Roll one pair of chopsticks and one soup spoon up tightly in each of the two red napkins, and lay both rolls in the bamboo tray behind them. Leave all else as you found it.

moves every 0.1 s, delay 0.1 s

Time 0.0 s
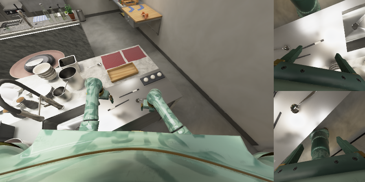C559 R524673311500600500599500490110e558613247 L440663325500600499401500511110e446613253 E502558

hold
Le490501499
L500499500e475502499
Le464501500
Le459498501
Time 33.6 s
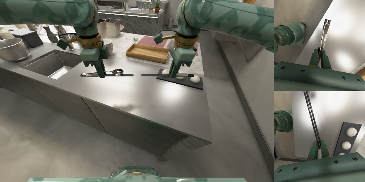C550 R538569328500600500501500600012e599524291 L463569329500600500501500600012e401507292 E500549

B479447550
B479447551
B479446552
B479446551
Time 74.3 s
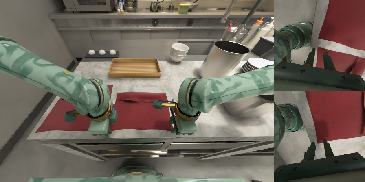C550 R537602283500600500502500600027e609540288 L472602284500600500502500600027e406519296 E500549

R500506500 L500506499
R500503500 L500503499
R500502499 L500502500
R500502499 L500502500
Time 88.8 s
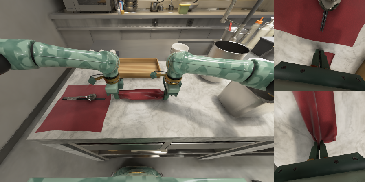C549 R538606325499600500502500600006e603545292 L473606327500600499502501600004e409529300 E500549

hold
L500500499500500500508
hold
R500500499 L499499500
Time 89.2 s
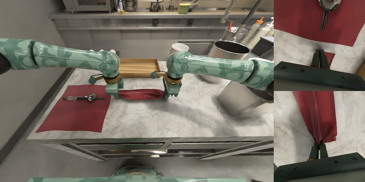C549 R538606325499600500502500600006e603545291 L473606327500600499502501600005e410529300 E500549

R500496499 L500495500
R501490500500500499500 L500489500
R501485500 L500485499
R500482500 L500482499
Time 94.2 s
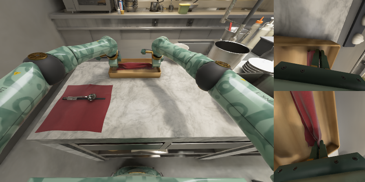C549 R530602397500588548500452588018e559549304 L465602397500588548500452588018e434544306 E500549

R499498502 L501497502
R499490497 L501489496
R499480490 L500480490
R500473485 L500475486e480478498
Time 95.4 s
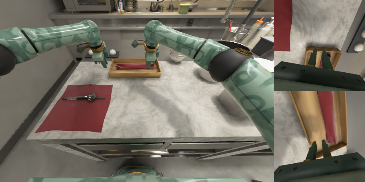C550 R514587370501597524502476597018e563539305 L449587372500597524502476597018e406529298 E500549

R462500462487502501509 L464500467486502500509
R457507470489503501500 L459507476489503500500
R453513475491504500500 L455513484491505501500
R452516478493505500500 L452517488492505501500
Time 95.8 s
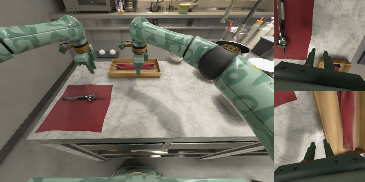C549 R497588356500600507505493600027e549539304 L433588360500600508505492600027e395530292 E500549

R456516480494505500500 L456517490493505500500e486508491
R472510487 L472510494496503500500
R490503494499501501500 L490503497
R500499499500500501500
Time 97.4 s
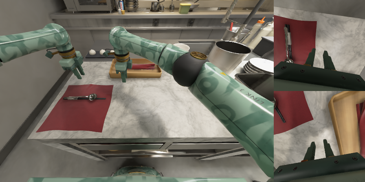C550 R482594350500600500511500599027e535541302 L418593357499600500511500599027e390532290 E500549

B500524534
B500517524
L504498499
hold
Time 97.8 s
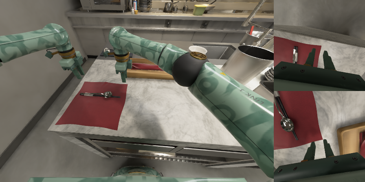C549 R483594350501600500511500599027e538541302 L419594357501600500511500599027e393533290 E500549

hold
hold
R497499499
hold
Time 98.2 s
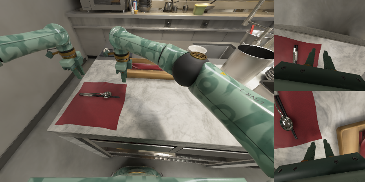C550 R483594350500600500511500599027e538541301 L418594357500600500511500599027e392533290 E500549

hold
hold
hold
R500501499 L500501499
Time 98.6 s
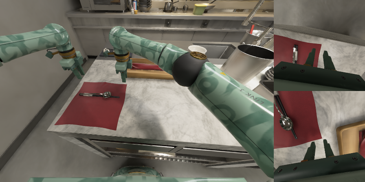C550 R483594350500600500511500599027e537541301 L418594357500600500511500599027e392532290 E500549

R500509499 L500509498
R499518500 L499519498
R497523500 L499524498
R497522499 L499523498
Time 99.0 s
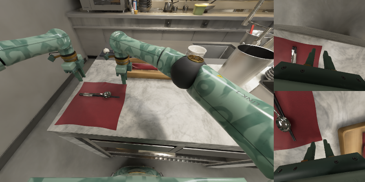C550 R482599350500600500511500599027e536543301 L418599357500600500511500599027e391535290 E500549

R499516499 L500516498
R501509500 L500509498
R500505500 L500504499
R500503499 L500503499
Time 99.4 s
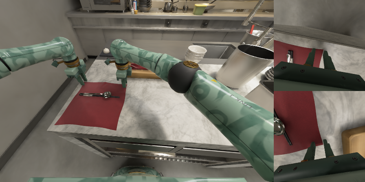C550 R482606350500600500511500599027e535548300 L418606356500600500511500599027e391539290 E500549

R500502499 L500503500
R501502499 L500502500
L500503500
R500502500
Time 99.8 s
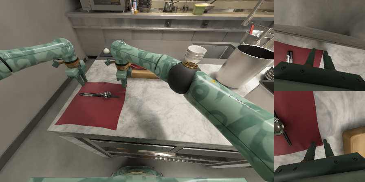C549 R482606350500600500511500599027e535548301 L418607356500600500511500599027e391539290 E500549

hold
hold
L500502499
R500502499500500500496 L500502498501500500496
R500502498 L500502497
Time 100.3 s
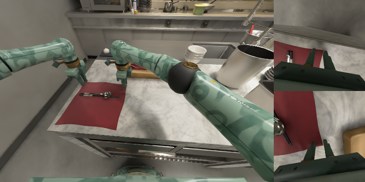C549 R482606350500600500511500599026e535548301 L418606356500600500511500599026e391539290 E500549

R500502497500500500496 L500502497500500500495
L499502497
R500502498500500500496 L499502498500500500496
R500502497 L499502497
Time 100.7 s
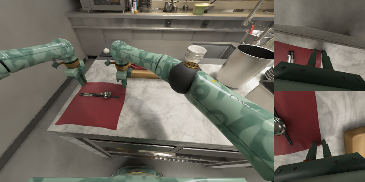C549 R481606349500600500511500599015e536548301 L418606355500600500511500599014e390539289 E500549

R500502497500500500497 L499502497500500500497
L499502497
R500502498500500500497 L500502498500500500497
R500502497 L500502497
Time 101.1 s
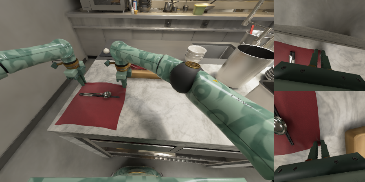C549 R481606348500600500511500599007e537548301 L418606354500600500511500599006e389539288 E500549

R500502497500500500497 L499502497500500500497
R500502497 L499502497
R500502498500500500505 L499502497500500500505
hold
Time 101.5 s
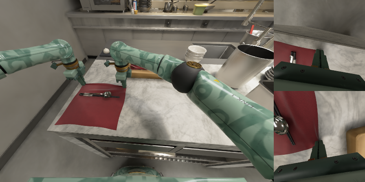C549 R481606347500600500511500599002e538548302 L418606353500600500511500599002e388539288 E500549

R500502499
hold
R500502499500500500495 L499502499499500500495
hold
hold
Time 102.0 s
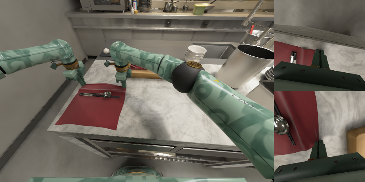C549 R481606347500600500511500599002e538548302 L418606353501600500511500599002e388539288 E500549

hold
R500501500
R500500500 L499500499
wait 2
L500500500
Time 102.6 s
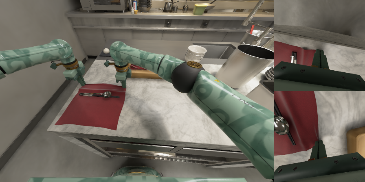C549 R481606347500600500511500599002e538548302 L417606353500600500511500599002e388539287 E500549

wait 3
R500491497 L500492497
R500483495 L500483494501500500500
R499476490499500500500 L499477491
R499475486 L499476487
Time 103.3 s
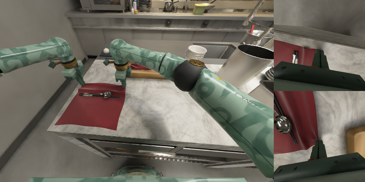C550 R481601345500600500511500599002e540545302 L417602351500600501512499599002e386536285 E500549

R498478482 L499479482
R498483478 L498484477
R498490474 L498490474
R497497472 L498497472
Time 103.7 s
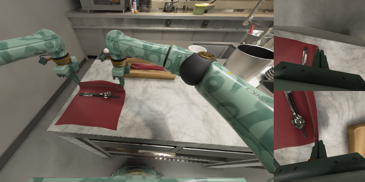C550 R480593338500600500511500599002e545541304 L416594343500600501511499599002e380533279 E500549

R497504472 L497504473
R497509473 L497508475
R498513479 L498513480
R499516485 L499517485
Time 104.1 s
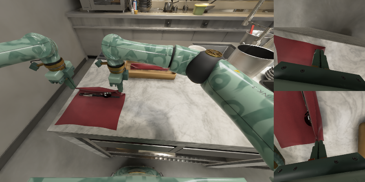C549 R479595328500600500511500599002e548541304 L415595334500600501511499599002e375534273 E500549

R499520490 L500520489
R499521492 L500520493e497504496
R500514495 L499514495
R500506497 L500506498
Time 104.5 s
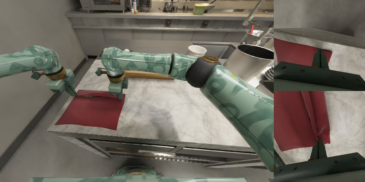C550 R479603322500600499511501599002e549547304 L415604329500600500511500599002e373536270 E500549

R500502498
L500500499
hold
hold
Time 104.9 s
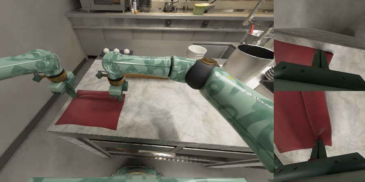C550 R479604322500600499511501599002e549547304 L415605328501600500511500599002e373536270 E500549

hold
hold
R500499500500500500510 L500499500500500501510
R500498500500500500514 L500498500500500501514
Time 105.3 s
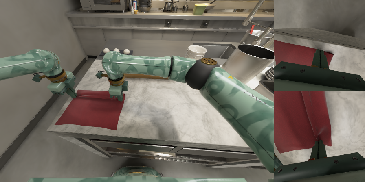C550 R479604322500600499511501599002e549547304 L415605328501600500511500599002e373536270 E500549

L501498500500500500500
R500496499 L501496499
R500486496 L500487496
R499477490500500500511 L499478489500500500511
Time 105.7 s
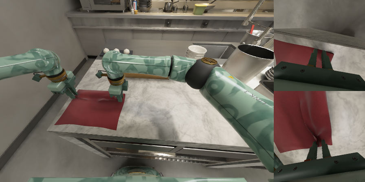C550 R479603322500600499511501599016e549547304 L415604328500600500512500599016e373536270 E500549

R497481472 L497481471
R495490454 L495491454
R494496444 L493497444
R494497442 L493498442
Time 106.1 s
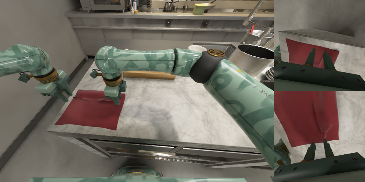C550 R477597311500600500511500599027e550540304 L414597317500600501512499599027e368535261 E500549

R494497443 L494498442499499500500
R494497446 L495498446
R496498465 L497499465
hold
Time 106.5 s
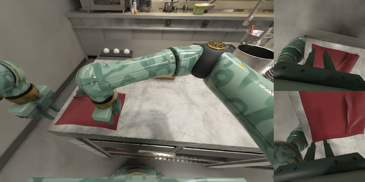C549 R474595286500600500511500599027e545534303 L411596292500600501511499599027e361540237 E500549

R500501499
hold
L500500499500500500500
R500499499
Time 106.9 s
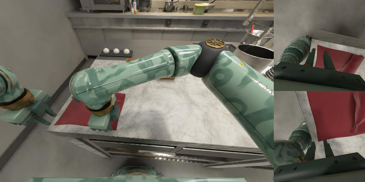C550 R474595284500600500511500599027e544534303 L410596291500600500511500599027e361540237 E500549

R500499499
hold
hold
L500499499
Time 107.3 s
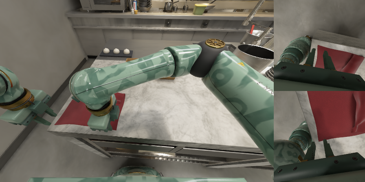C549 R474595284500600500511500599027e544534303 L410596291500600500511500599027e361540237 E500549

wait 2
R500504500 L500504500
R501511500 L501511500
R502517501 L501516500
R503519502 L502518500
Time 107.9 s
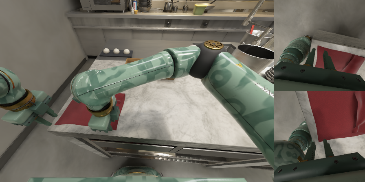C549 R474597285500600499511501599027e544536303 L410599291500600500511500599027e361540237 E500549

R503516501 L502516499
R502511500 L501510499
R501507499 L500506499
R500503500 L500503500
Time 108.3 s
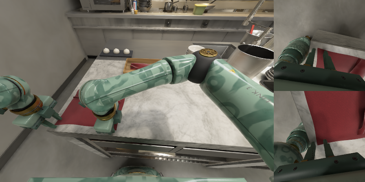C549 R475605285500600499511501599027e545541304 L411605291500600500511500599027e361541238 E500549

R500502500 L500502500
R500502499 L500502500
R500502499
R500502500
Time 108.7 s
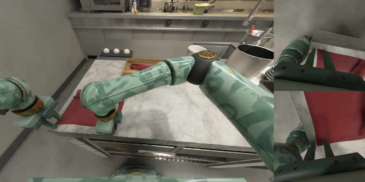C549 R475606285500600500511500599027e545542304 L411606291500600501511499599027e361541238 E500549

R500502500
R500502500500501500500
hold
hold
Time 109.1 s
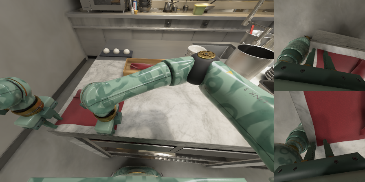C549 R475606285500600500511500599027e545542304 L411606291500600501511499599027e361541239 E500549

R500502501
R500502502500500500496 L500501501500500500496
R501502502 L500501502
R501502503499500500494 L501502503499500500496
L501501503
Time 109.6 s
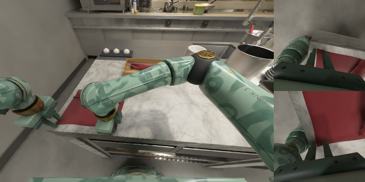C549 R475606286500600500511500599019e545542304 L411606292500600501511499599019e361541239 E500549

R500502503500500500496 L500501502500500500496
R500502503 L500502502
R501502502500500500497 L500502502500500500497
R501502503 L500501502
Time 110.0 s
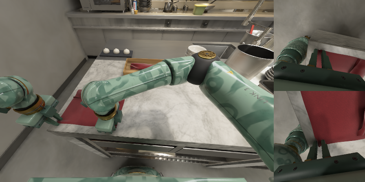C549 R475606287500600500511500599012e545542304 L411606293500600501511499599012e361541240 E500549

R501502503499500500497 L500501502499500500497
R500502503 L500502502
R500502502500500500497 L500502502500500500497
R500502502 L500502502
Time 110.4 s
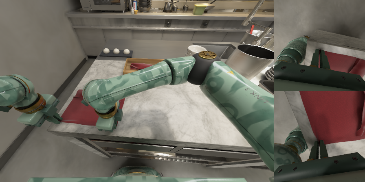C549 R475606288500600500511500599002e546542304 L411606294500600501511499599002e362541241 E500549

R501502502500500500505 L500502502500500500505
R501502502
L500502501
R500502501500500500495 L500502501500500500495
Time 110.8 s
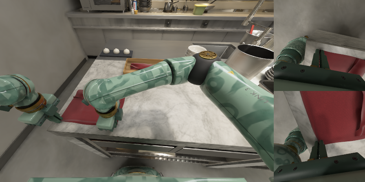C549 R475606288500600500511500599004e546542304 L411606294500600501511499599004e362541242 E500549

hold
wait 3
R500501500 L500500499
R500499500 L500499499
hold
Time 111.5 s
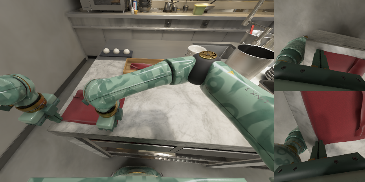C549 R475606288500600500511500599002e546542304 L411606294500600501511499599002e362541242 E500549

L500499500
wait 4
R501500500
L499500499
hold
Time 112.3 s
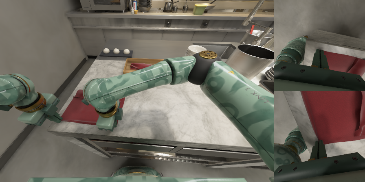C549 R475606288500600500511500599002e546542304 L411606294500600501511499599002e362541241 E500549

hold
L500500500
hold
R501496501 L500496501
R501488503 L500487503499500500500
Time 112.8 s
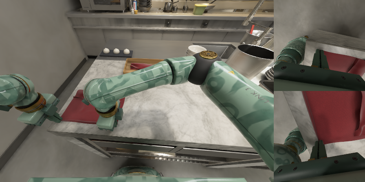C550 R476605289500600500511500599002e547541304 L411605294500600501511499599002e362540241 E500549

R501480508 L501479508
R502473514 L502473514
R502471518 L502471519
R502472522 L502471522
